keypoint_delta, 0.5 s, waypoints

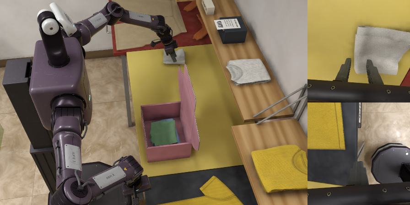R -65 1329 644, 17 99 2, -96 17 -24, 0. L 114 1349 1546, 34 94 -1, 3 0 100, 34. Base. Camera 1397, -1 75 66, 100 1 0

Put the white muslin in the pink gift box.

R500500500 L502532497500499501501500501 B500500500
